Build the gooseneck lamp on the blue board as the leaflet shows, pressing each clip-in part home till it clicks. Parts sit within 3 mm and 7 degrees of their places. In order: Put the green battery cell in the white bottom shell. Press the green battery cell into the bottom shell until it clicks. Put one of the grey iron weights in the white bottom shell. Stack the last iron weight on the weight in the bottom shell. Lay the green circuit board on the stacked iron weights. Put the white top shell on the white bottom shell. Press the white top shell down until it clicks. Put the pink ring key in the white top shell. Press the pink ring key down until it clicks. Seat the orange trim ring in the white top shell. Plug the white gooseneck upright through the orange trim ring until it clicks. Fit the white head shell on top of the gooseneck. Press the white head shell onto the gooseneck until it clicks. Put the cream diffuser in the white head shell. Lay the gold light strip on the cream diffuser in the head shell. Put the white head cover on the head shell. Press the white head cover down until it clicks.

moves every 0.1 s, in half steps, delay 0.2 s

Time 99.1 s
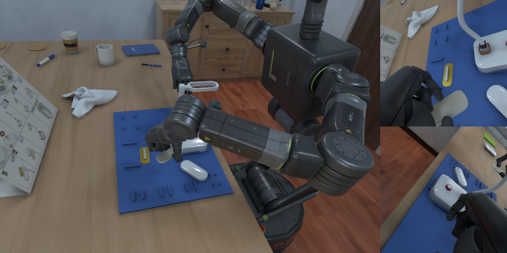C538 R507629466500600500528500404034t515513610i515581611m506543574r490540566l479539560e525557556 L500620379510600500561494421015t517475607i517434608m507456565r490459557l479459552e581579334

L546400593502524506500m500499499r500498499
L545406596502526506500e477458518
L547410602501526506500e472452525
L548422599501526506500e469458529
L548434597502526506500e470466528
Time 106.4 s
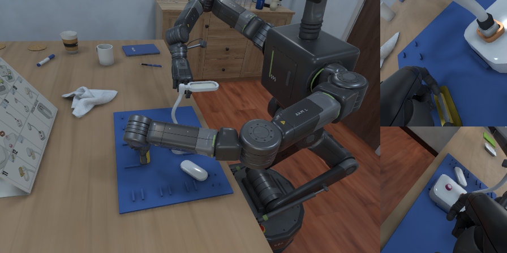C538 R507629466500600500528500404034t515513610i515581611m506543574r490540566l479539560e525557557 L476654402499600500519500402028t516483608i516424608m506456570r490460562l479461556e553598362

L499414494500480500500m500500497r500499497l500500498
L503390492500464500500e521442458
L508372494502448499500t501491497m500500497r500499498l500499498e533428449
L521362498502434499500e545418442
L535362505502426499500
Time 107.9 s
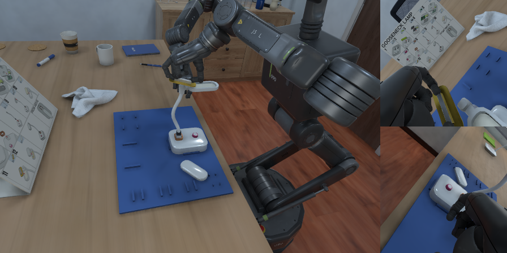C538 R507629466500600500528500404034t515513610i515581611m506543574r490540566l479539560e525557556 L509586415499600500600501504028t516483607i516423608m507455562r490458556l478459551e575545349

L540534522501480497500
L520532511
L507522501
L504508500
hold
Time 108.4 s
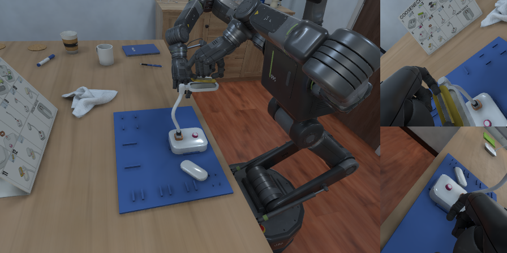C538 R507629466500600500528500404034t515513610i515581611m506543574r490540566l479539560e525557556 L521591422499600500597501526028t516483607i516423608m507455562r490458556l478459551e572542353

hold
hold
L502500499502504495500
L500504500503506492500
L499510498
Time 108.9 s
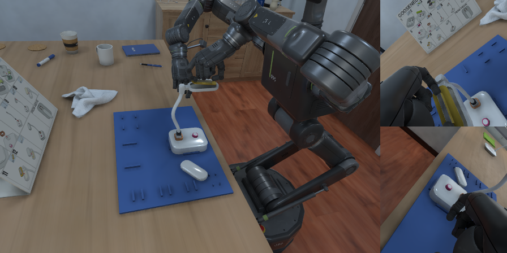C538 R507629466500600500528500404034t515513610i515581611m506543574r490540566l479539560e525557557 L521591422500600501597499525028t516483607i516423608m507455562r490458556l478459551e572542353

L502514499
L504512498
L502510499
L502506499
hold
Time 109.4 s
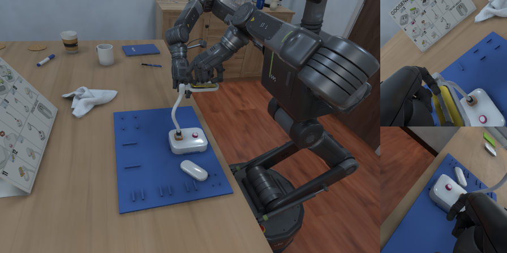C538 R507629466500600500528500404034t515513610i515581611m506543574r490540566l479539560e525557557 L521594422503600502597497523028t517482607i516423608m507455562r490458556l478459551e572544352

Lt499493499r500499500
hold
hold
L504492498
L504482498
L504482498
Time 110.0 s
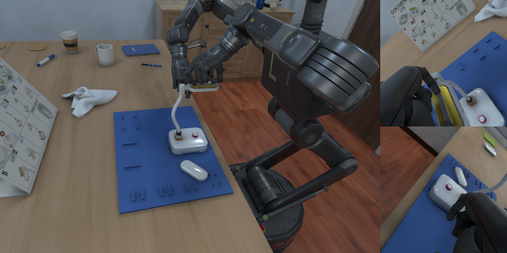C538 R507629466500600500528500404034t515513610i515581611m506543574r490540566l479539560e525557556 L521594422503600502597496523028t516482607i516423608m507455562r490457556l478459551e572544352

hold
hold
hold
hold
L500500500504494498500
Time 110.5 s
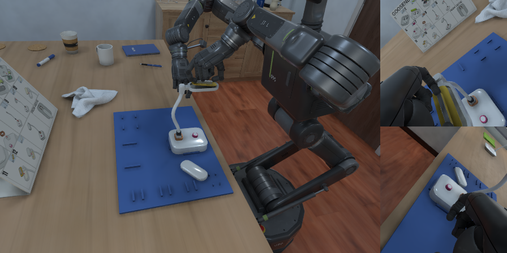C538 R507629466500600500528500404034t515513610i515581611m506543574r490540566l479539560e525557557 L521592422503600502597497523028t516483607i516423607m507455562r490457556l478459551e572543352

L498502501507490497500
L498506501507492495500
L500510500
L502510499
L502508499
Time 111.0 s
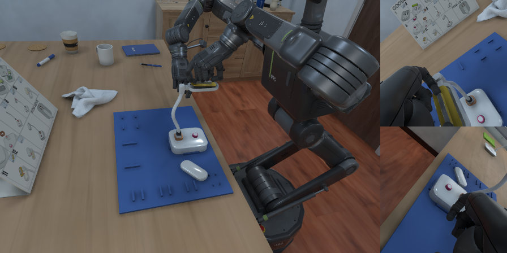C538 R507629466500600500528500404034t515513610i515581611m506543574r490540566l479539560e525557557 L521593422505600505596493527028t516483607i516423607m507455562r490457556l478459551e571544352

hold
hold
hold
L502492499e505490502
L502482499
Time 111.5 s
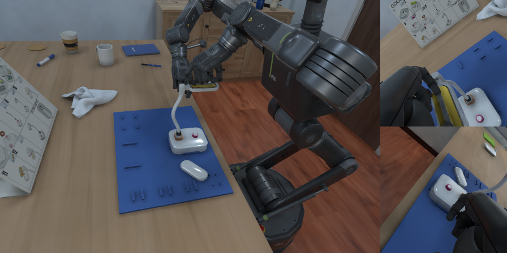C538 R507629466500600500528500404034t515513610i515581611m506543574r490540566l479539560e525557556 L521594423505600505596493527028t516483607i516423607m507455562r490457556l478459551e571545352

L503482501
L504490500
L504496500
hold
hold
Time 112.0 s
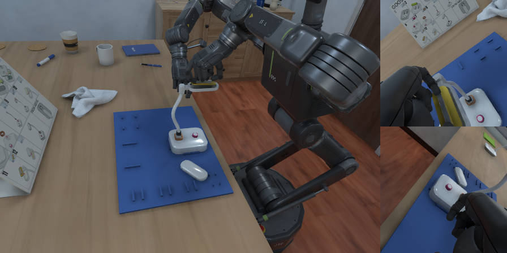C538 R507629466500600500528500404034t515513610i515581611m506543574r490540566l479539560e525557557 L521592423505600505596493527028t516483607i516424607m507455562r490457556l478459551e572543353

L502498499507500501500
L501500497512500502500
L502502495516500502500
L503502497514500503500
L504506498510500502500
L503508501504500500500
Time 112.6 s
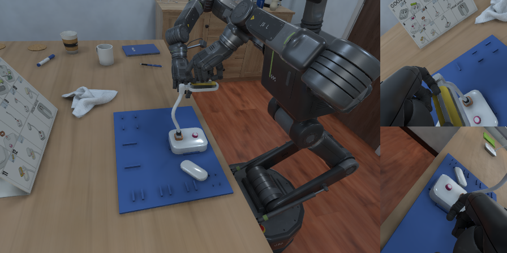C538 R507629466500600500528500404034t515513610i515581611m506543574r490540566l479539560e525557557 L521592423505599513596492526028t516483607i516424607m507455562r490457556l478459551e574546349

L502510499
L502508499
L502504499
hold
hold
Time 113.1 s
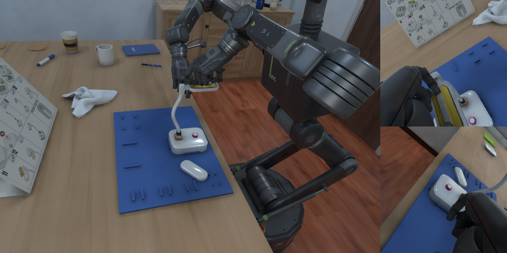C538 R507629466500600500528500404034t515513610i515581611m506543574r490540566l479539560e525557557 L521594423504599516596492526028t516483607i516424607m507455562r490457556l478459551e574548348

L502500499t500496499i500504500
L502502499t500500499i500501500
Lt500501500i500499500
L502498499t500502501i500498500
L502482499t499503502i499498502
L502466499t499504503i499497503
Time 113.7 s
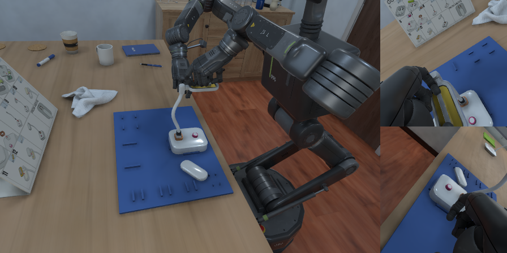C538 R507629466500600500528500404034t515513610i515581611m506543574r490540566l479539560e525557557 L521595423504599516596491526030t516484607i516422608m507455562r490457556l478459551e574548348

L503458501m500501503r500501502l500501501
L504464500t500501501i500499501m500501506r500503504l500501503
L502476499m500500507r500503505l501503504
L502488499m500500506r500501506l501501505
Lm500500506r500500504
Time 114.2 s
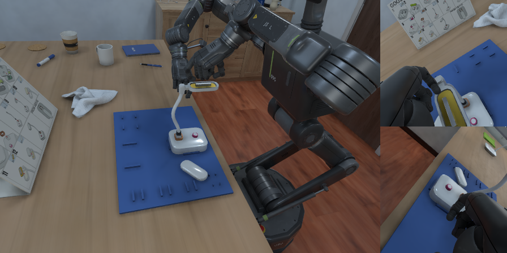C538 R507629466500600500528500404034t515513610i515581611m506543574r490540566l479539560e525557557 L521588423504599516596492526035t515487610i515419611m507456567r490459559l478460553e575545349

Lr500499503l500500502
Lr500500502l500500502
R503492501 L496496491500506500500r500500502
R502482504 L484492478498514501500l500500502
R501466508 L469500459498532501500
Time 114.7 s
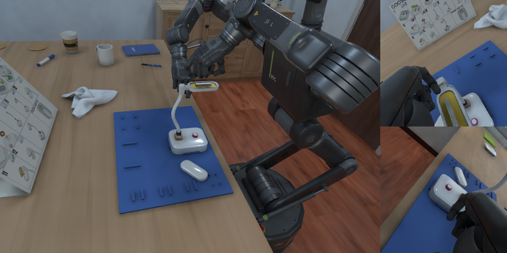C538 R507629466500600500528500404034t515513610i515581611m506543574r490540566l479539560e525557557 L521587423504599516596492526034t515487610i515419611m507456574r490459565l479461558e575545349

R502452510 L458514442496550502500m500500501e524550455
R502438514 L456534432496568502500e528566449
R503428516 L459546428497580503500
R502422519 L466556434498586505500
R502420519 L472558440496588506500
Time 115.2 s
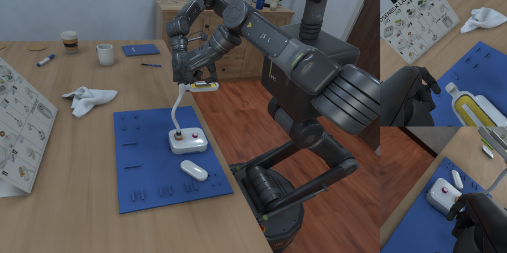C538 R507619468500600500528500404034t515513610i515581611m506543574r490540566l479539560e529554560 L512591411509599511599492489034t515487610i515419611m506456574r490459566l478461559e580558339

R502424519 L482560447497590508500
R502430519 L491560454497590508500e491556495
R503440516 L498562460499588507500e486548502
R502448514 L504562464499590507500
R502462510 L510568467501590506500
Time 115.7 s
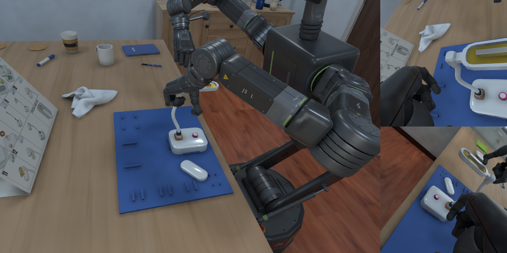C538 R507601473500600500528500404034t515513610i515581611m506543574r490540566l479539560e534549564 L507605397510600502567495426034t515487610i515419611m506456575r490459566l478461559e580573335

R501468506 L514568472501590506500
R502480504 L520572476501588506500
L524574481503588507500e471536519
R503496501 L531578485502586506500
R503498501 L535580490504584505500
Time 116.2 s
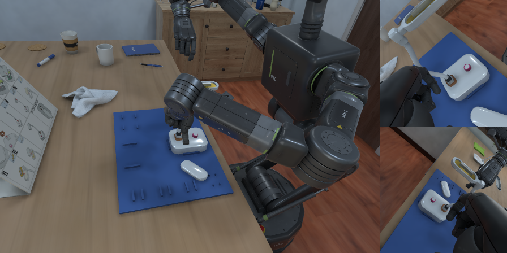C538 R507594475500600500528500404034t515513610i515581611m506543574r490540566l479539560e535548564 L509623390504600498500498400034t515487610i515419611m506456575r490459566l478461559e574585339

L534580494503572503500
L532578497503558503500
L523568499501540502500
L515554500501522502500e493518509
L506532499500508500500
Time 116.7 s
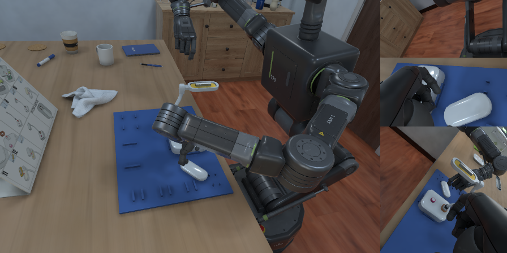C538 R507594475500600500528500404034t515513610i515581611m506543574r490540566l479539560e536548564 L516642388500600500443500418034t515487610i515419611m506456575r490459566l478461559e570594342

L503514501500502500500
hold
L500498500
hold
hold
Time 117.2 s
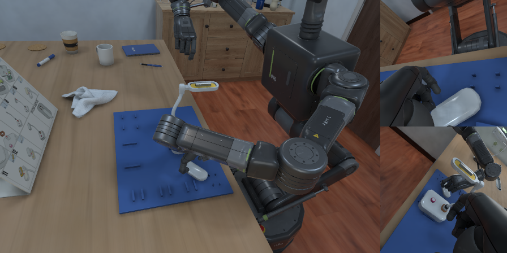C538 R507594475500600500528500404034t515513610i515581611m506543574r490540566l479539560e536548564 L517648388500600500438500422034t515487610i515419611m506456575r490459566l478461559e570595343

hold
hold
R504500498
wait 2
R503498501
hold
L502500499
L503508501
L503518501
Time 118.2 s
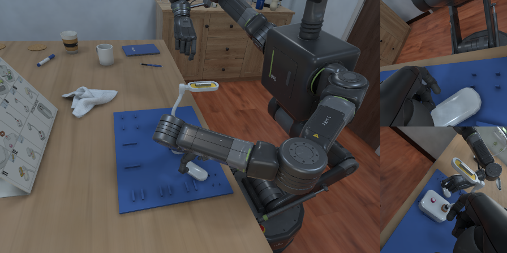C538 R507594475500600500528500404034t515513610i515581611m506543574r490540566l479539560e536548564 L517648388500600500438500421034t515487610i515419611m506456575r490459566l478461559e570595343

L503526503
L503526501
L503520501
L502510499
hold
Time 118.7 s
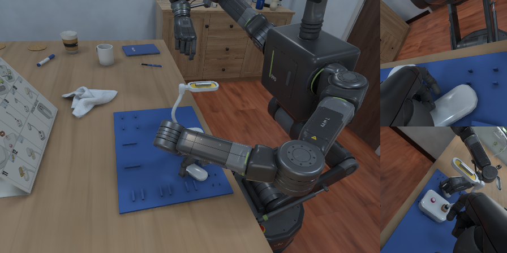C538 R507594475500600500528500404034t515513610i515581611m506543574r490540566l479539560e536548564 L518654388500600500438500421034t515487610i515419611m506456575r490459566l478461559e570598344

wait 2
L501502502t501495497i501505497
L501504502
hold
L502500499t500497498i500503499
Lt501495499i501505500
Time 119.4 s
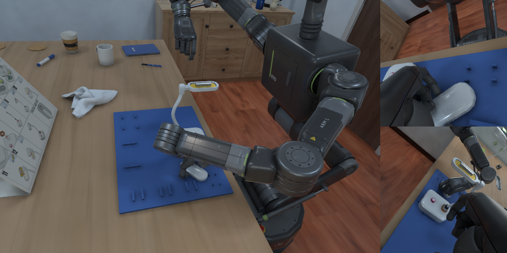C538 R507594475500600500528500404034t515513610i515581611m506543574r490540566l479539560e536548564 L517655388500600500438500421028t516483607i516424608m506456575r490459566l478461559e569598344

hold
Lt500498500i500503499m500500499
Lt500494499i501506498m500500497r500500497l501499498
L502494499t500491498i501509496
L502488499m500500497r500500497l501500497
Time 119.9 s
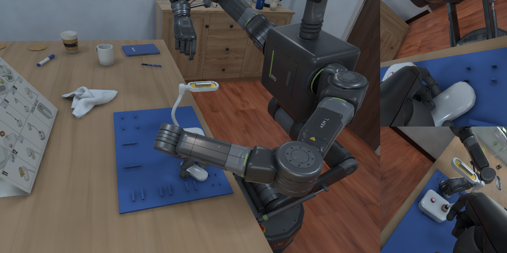C538 R507594475500600500528500404034t515513610i515581611m506543574r490540566l479539560e536548564 L517655388500600500438500421025t516481607i516426608m507456574r490459566l478461559e570598344

L504476498t501490498i501510497m500500497r500500497l500500498
L507460497500496500500m500500497l500500498
L517436493500488500500m500500497r500500497l500500498
L527414491500480500500m500500497r500500497l501499498e533460466
L534392494500470500500e544448460
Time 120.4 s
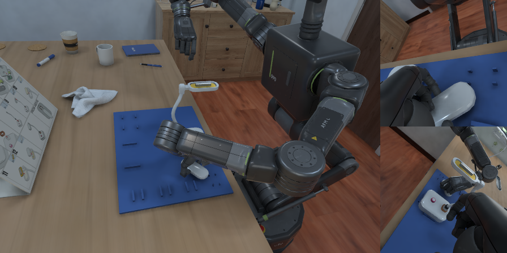C538 R507594475500600500528500404034t515513610i515581611m506543574r490540566l479539560e536548564 L518650388500600500439500420024t516480607i516426607m507456569r490460561l479460556e571596342

L536374502500462500500m500500497r500499497l500499498
L531362517500456500500
L526360530500454500500m500500497l500500498
L515364546499452498500e518444490
L505372559501452497500m500499498r499499499l500499499e501442502
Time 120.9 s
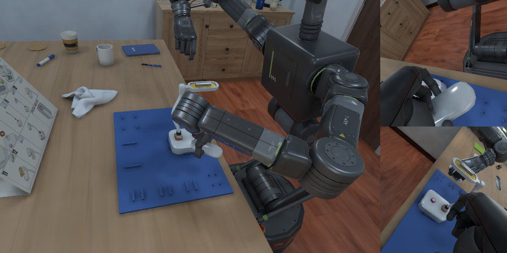C538 R508594475500600500528500404034t515513610i515581611m506543574r490540566l479539560e535549564 L525622389499600499465499407024t516480607i516426607m507456565r490459557l479459552e582584334

L496378573501452497500e486440513
L489388587502452499500e473440522
L482406597500456500500e461444532
L476430597500460500500e457446538
L474464587502466499500
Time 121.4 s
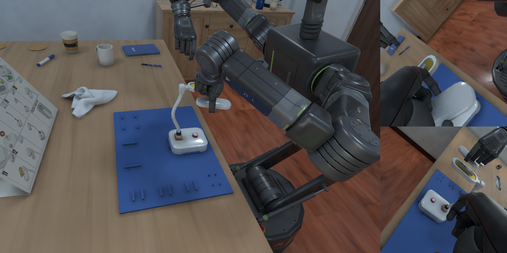C538 R507594475500600500528500404034t515513610i515581611m506543574r490540566l479539560e535548564 L525593405501600500504500400024t516480607i516426607m507455563r490458556l478458551e578569337

L477498573502474499500
L486522545502484499500
L493530520
L501522502
L502510499
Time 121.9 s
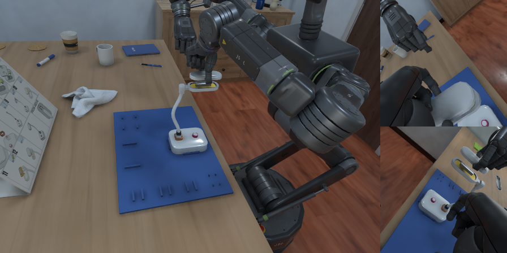C538 R507594475500600500528500404034t515513610i515581611m506543574r490540566l479539560e535548564 L520589422502600500525499403024t516480607i516426607m507455563r490458556l478458551e571565343

hold
hold
hold
L502500499
L502502499503500501500
L502508499
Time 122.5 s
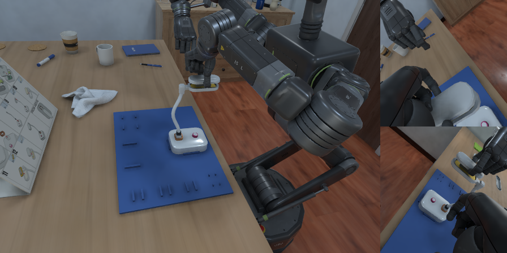C538 R507594475500600500528500404034t515513610i515581611m506543574r490540566l479539560e535548564 L519592423501600500525500403024t516480607i516426607m507455563r490458556l478458551e571566343

L502512499
L503512501
L503510501
hold
hold
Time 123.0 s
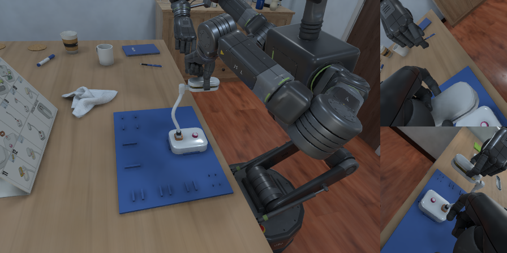C538 R507594475500600500528500404034t515513610i515581611m506543574r490540566l479539560e535548564 L519594423501600501525501403024t516480607i516426607m507455563r490458556l478458551e571568342

hold
L502498499t500493498i501507498r500499500
L502500499t500498499i500503499
Lt500501500i500499500r500501500
L503498501t499501500r500501500
L503482501t499502501i500499500
L502468499t500503501i500498500e500482504
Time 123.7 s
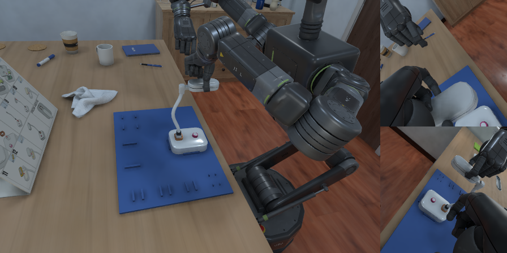C538 R507594475500600500528500404034t515513610i515581611m506543574r490540566l479539560e535548564 L519595423501600501525501403026t516481607i516425608m507455563r490458556l478458551e571568342

L506468484t500503502i500497500e508482499
L512482471498500501500
R502498499 L514494461t500501500m500501505r500500503l501502502
L514502466497502503500m500501506r500501504l500501503
L510510476m500500506r500501508l501502506
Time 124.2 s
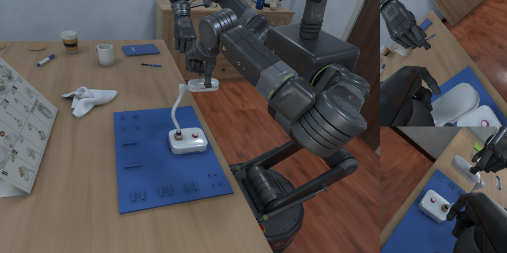C538 R507594475500600500528500404034t515513610i515581611m506543574r490540566l479539560e535548564 L520590419501600501526501403031t516485609i516422608m507455563r490458556l478458551e574566340

L504514490498500501500m500500506r500501506l500501504
L501516497m500500505l500500503
L500516500i499499501m500501504r500500502l500500502
L500518500
L499520498i499498503
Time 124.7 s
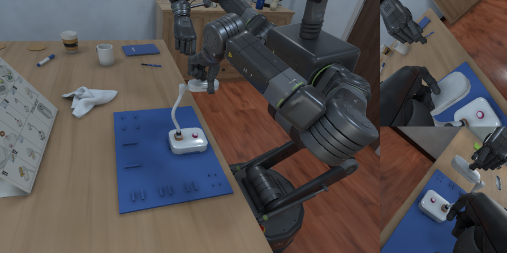C538 R507594475500600500528500404034t515513610i515581611m506543574r490540566l479539560e535548564 L522592416500600500525500403030t516485608i517423606m507456572r490460564l478460557e576568339

Li499497504
Li499496505
Li498495506
hold
Li498494507
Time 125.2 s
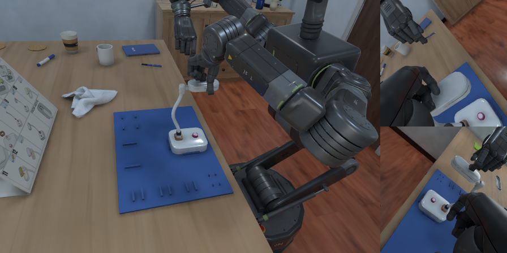C538 R508594475500600500528500404034t515513610i515581611m506543574r490540566l479539560e535548564 L521593416499600502525502403029t516485608i517424605m507457574r490460565l478461559e576568338

L500520496i498493507
L498524496i498492507
L498528496
Li498491507
L498528496i497490507
